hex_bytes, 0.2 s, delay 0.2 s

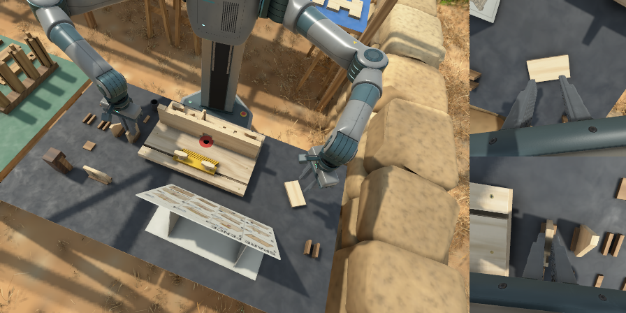R -303 890 573, 0 100 0, -94 0 34, 11. L 363 818 352, 0 100 1, -21 0 98, 40. Base. Camera 1748, 11 87 48, 99 -13 0

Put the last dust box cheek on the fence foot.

8007FE6F1800800800FFF800800800800800800B0B800800800
